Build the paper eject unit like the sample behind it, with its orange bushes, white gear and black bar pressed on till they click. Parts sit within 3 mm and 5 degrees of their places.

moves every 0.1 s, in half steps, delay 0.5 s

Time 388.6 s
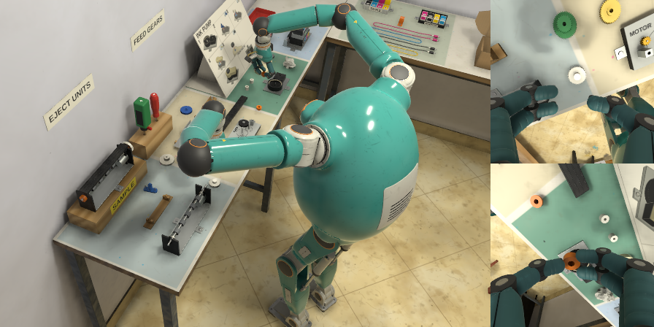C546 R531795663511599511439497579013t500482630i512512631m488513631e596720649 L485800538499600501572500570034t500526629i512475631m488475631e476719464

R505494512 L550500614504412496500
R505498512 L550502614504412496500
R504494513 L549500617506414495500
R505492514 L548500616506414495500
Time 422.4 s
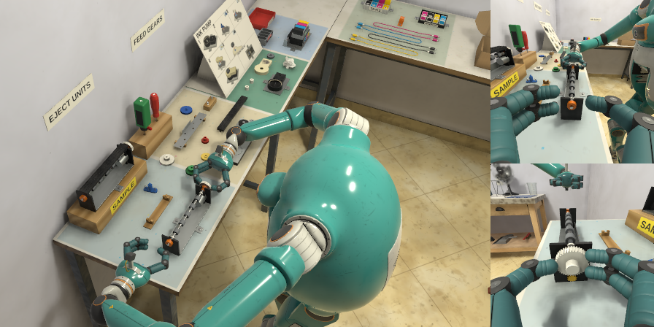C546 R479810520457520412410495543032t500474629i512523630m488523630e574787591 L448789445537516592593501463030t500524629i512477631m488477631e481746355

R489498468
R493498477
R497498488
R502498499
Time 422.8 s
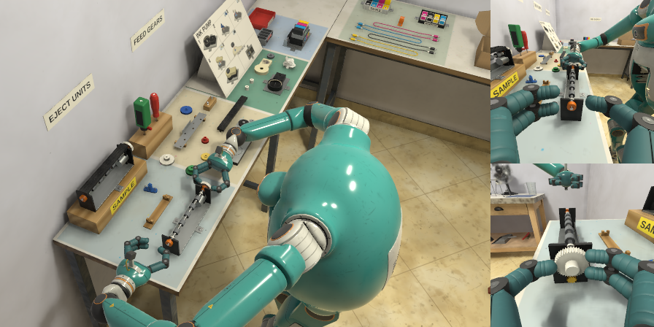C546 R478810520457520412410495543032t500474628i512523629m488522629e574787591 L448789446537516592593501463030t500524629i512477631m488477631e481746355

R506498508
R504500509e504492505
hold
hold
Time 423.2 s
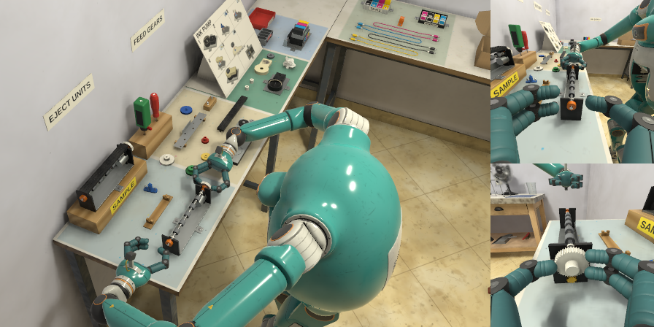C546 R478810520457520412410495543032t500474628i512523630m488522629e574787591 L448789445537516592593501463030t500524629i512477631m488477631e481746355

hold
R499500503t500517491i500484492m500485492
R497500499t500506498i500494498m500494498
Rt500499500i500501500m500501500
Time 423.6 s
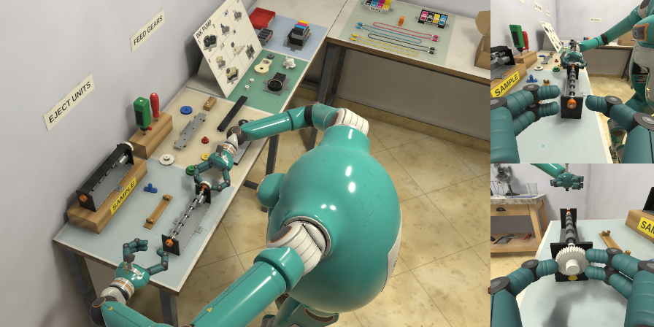C546 R479810520458519411409495542031t500475629i512523631m488523631e575787592 L447789444537515592593501463030t500524629i512477631m488477631e481746355

R501500502t500498500i500502500m500502500
R508500516t500497500i500504500m500504500
R514496538504500498500t500496500i500505500m500505500
R521478566514500493500t500494500i500506500m500507500
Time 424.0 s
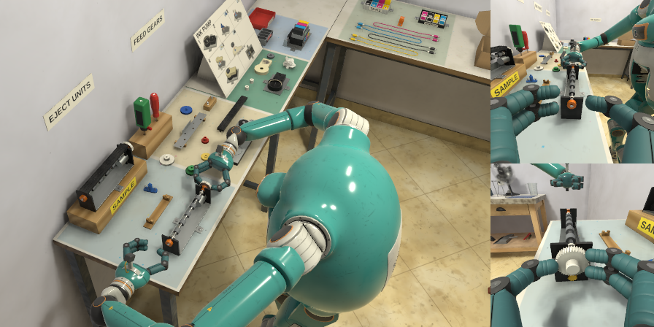C546 R479810520458519411409495542031t500475629i512523631m488523631e575786592 L448789445537516592593501463030t500524629i512477631m488477631e481746355

R522456587527500487500t500496500
R521450603536500482500e516380550
R520454615540500481500i500501499
R521470621539500479500
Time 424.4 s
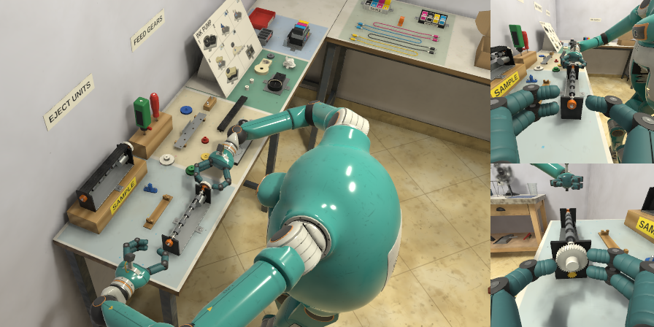C546 R479810522458519412410495542035t500473629i512525631m488524631e576786592 L448789445537515592593501463030t500524629i512477631m488477631e481746355

R522486623539500479500
R520494624541500480500
R520496624541500480500
R522496623540500481500e490454503
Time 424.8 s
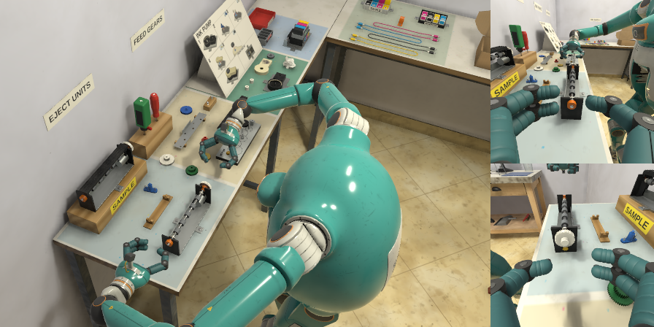C546 R484803540460539417409495542046t500468629i512531631m488531631e580768601 L448789445537515592593501463030t500524629i512477631m488477631e481746355

R522498623541500480500e486460503
R519498622541500480500e480470501
R521502621540502478500
R519500622541502480500
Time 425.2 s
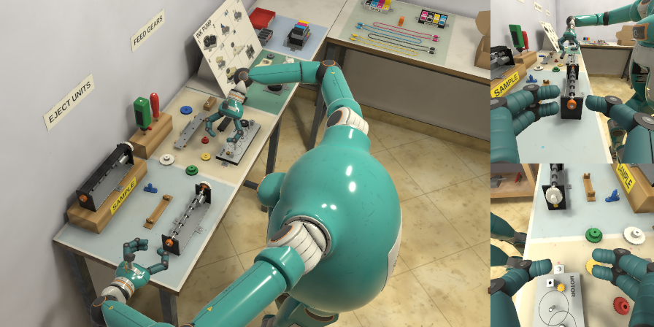C546 R490799571469571436409497541047t500467629i512531630m488531631e582751605 L448789445537516592593501463030t500524629i512477631m488477631e481746355

R520514619541500480500
R519530613540500481500
R515544599538500482500
R510548566527498487500
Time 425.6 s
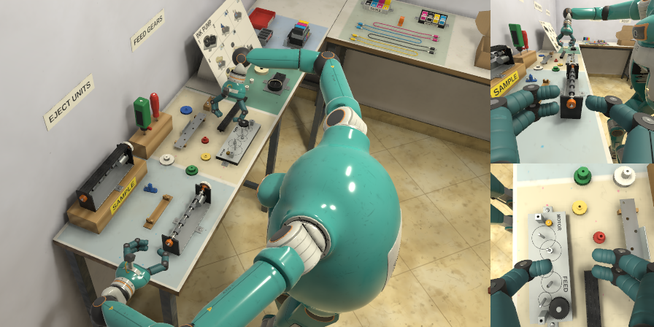C546 R495799595480588457409499541047t500467629i512531630m488531631e579743605 L448790445537516592593500463030t500524629i512477631m488477631e481746355

R505542533517498494500
R502524513
R498510501
R499502498502500499500
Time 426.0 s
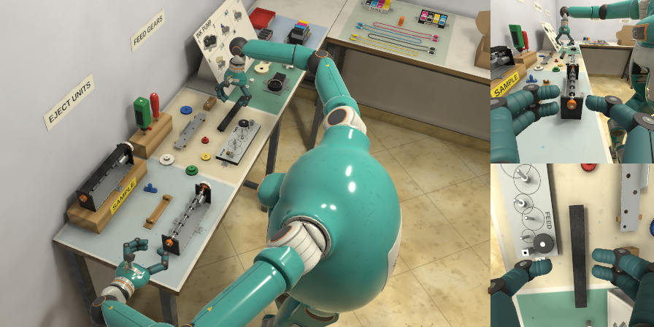C546 R500803625495599489409500542047t500467629i512531630m488531631e573741605 L448789445537516592593501463030t500524629i512477631m488477631e481746355

R499502498
hold
R498506501t500503500i500498500m500498499
R496530497i500497499m500497499
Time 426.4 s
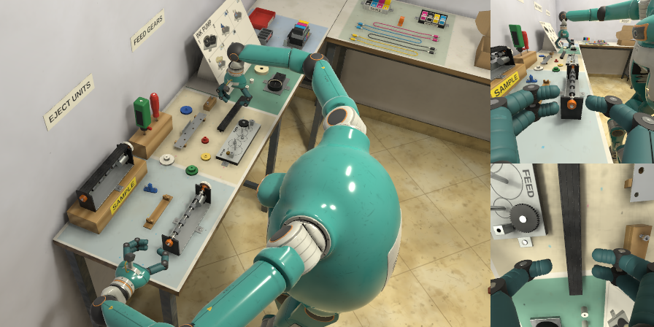C546 R501810632500600500409500541047t500467629i512531630m488531631e570744604 L448789445537516592593501463030t500524629i512477631m488477631e481746355

R492554493500498500500t500502500i500498500m500498500
R493558495
R496546497e492514497
R502526499
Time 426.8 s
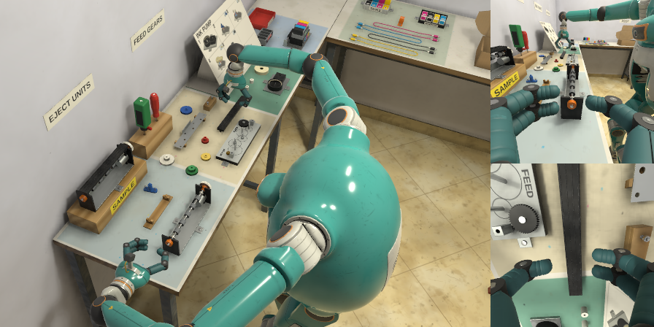C546 R501810632500600500409500541047t500467629i512531630m488531631e570744604 L448789445537516592593501463030t500524629i512477631m488477631e481746355

hold
hold
hold
R499500503t500504500i500496500m500496500
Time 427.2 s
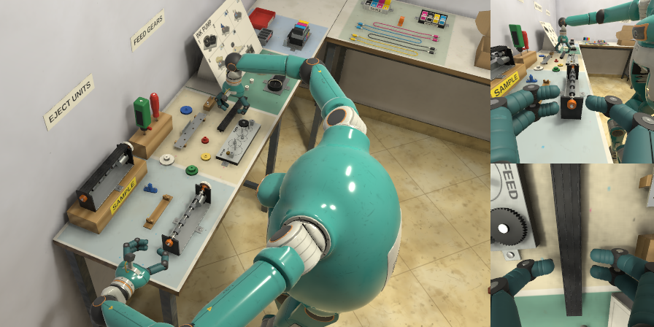C546 R500821631500600500409500541042t500470629i512529630m488529631e568749604 L448790445537516592593501463030t500524629i512477631m488477631e481746355

Rt500505500i500495500m500495500
R501500502i500495500m500495500
Rt500503500i500495500m500495500
R500500500t500502500i500495500m500495500
Rt500502500i500495500m500495500
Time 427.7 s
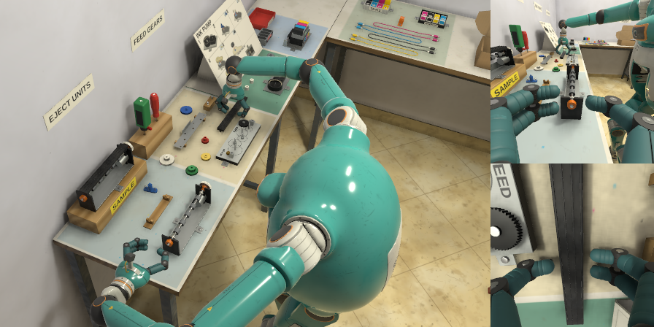C546 R500823631500600500409500541042t500470629i512529630m488529631e568749603 L448789445537516592593501463030t500524629i512477631m488477631e481746355

Rt500503500i500495500m500495500
Rt500504500i500495500m500495500
Rt500499500i500499500m500499500
Rt500506496i500495497m500495497
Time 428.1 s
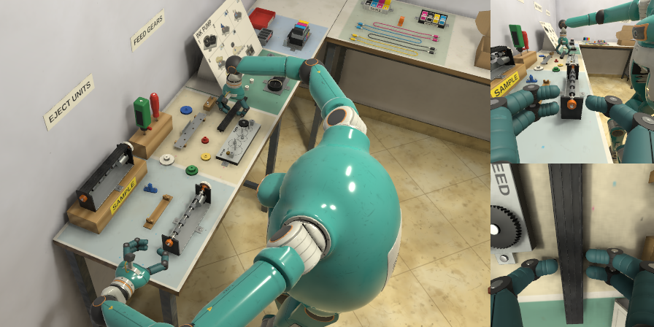C546 R500823632500600500409500541032t500475629i512523630m488524631e568750603 L448789445537516592593501463030t500524629i512477631m488477631e481746355

Rt500513493i500490495m500490495
Rt500518490i500487493m500487492
R500496500t500516491m500487493
R500482500t500517491i500485493m500485493
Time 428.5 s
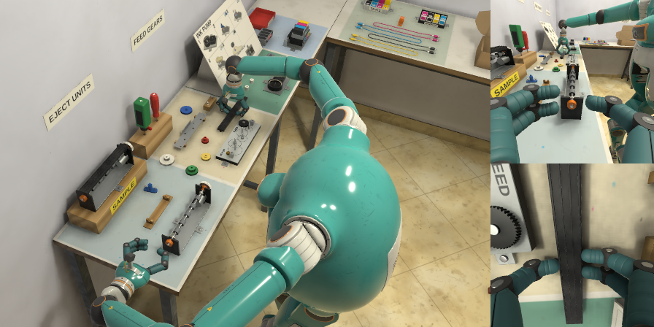C546 R500823632500600500409500541025t500477630i512518631m488518631e568750603 L448789445537516592593501463030t500524629i512477631m488477631e481746355

R499462498
R496438487
R493420472
R486410449
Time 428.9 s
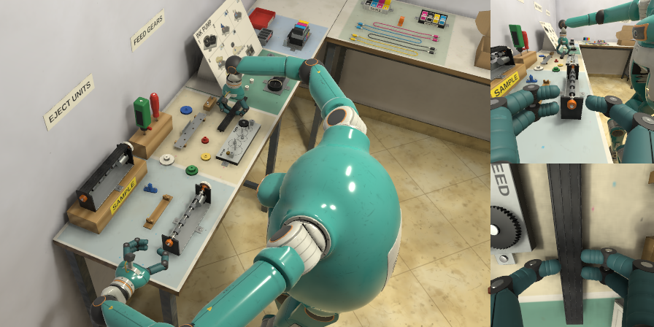C546 R500823632500600500409500541023t500478629i512518630m488517630e568750603 L448789445537516592593501463030t500524629i512477631m488477631e481746355

R483414428
R479430410
R475452399497500499500
R473476389e478490495
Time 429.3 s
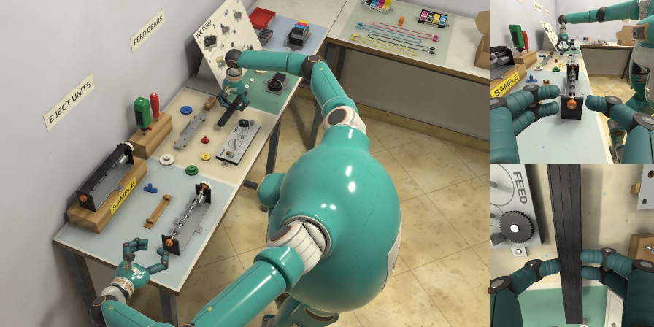C546 R500813629500600501409500541022t500478629i512517630m488517630e569746604 L448789445537516592593501463030t500524629i512477631m488477631e481746355

R470492383e470496493
R472498383
R472500383
R472502383498498501500
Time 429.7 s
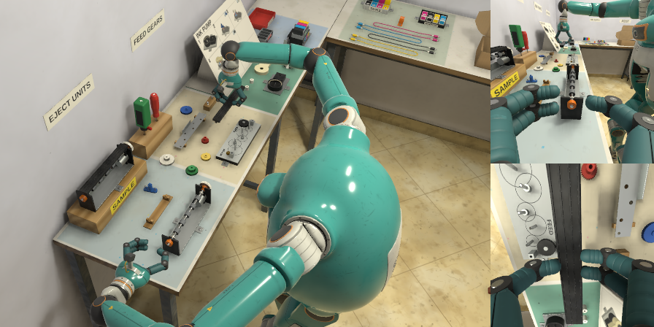C546 R496796613500600501409500540022t500478629i512517630m488517630e570739604 L448789445537515592593501463030t500524629i512477631m488477631e481746355

R471500381
R472498383
R472498383e426506467
R472500383
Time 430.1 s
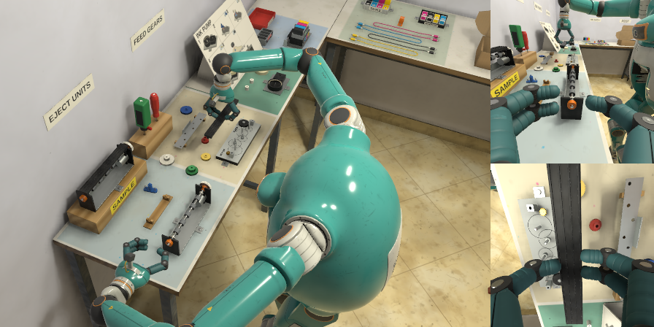C546 R489794587500600501409500540022t500478629i512517630m488517630e563738603 L448789445537516592593501463030t500524629i512477631m488477631e481746355

R472500383
R473500384
R473500384
R472500383
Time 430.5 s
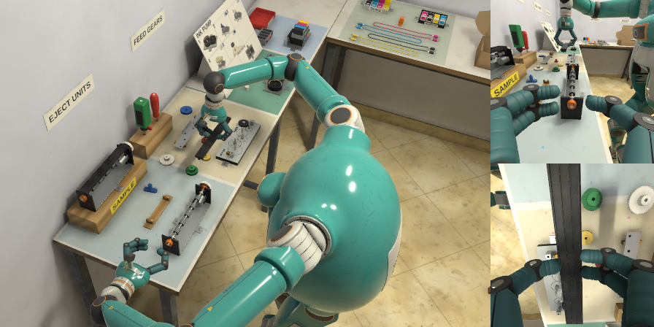C546 R484794564500600500408500540022t500478629i512517630m488517630e550742598 L448789445537516592593501463030t500524629i512477631m488477631e481746355

R472500383
R472502383e434496419
R473504384
R475508390
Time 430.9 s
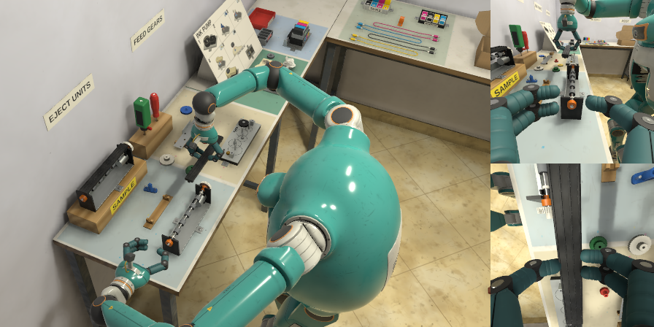C546 R478794539500600500408500540022t500478629i512517630m488517630e533743588 L448789445537516592593501463030t500524629i512477631m488477631e481746355

R478516400498498501500
R484524435
R492528470
R498520492
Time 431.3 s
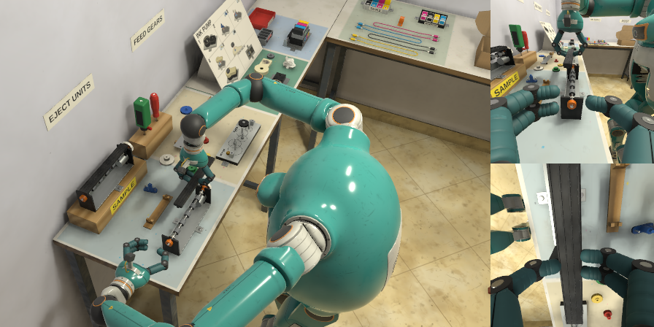C546 R470794510500600500408500540022t500478629i512517630m488517630e517744571 L448789445537516592593501463030t500524629i512477631m488477631e481746355

hold
hold
hold
hold
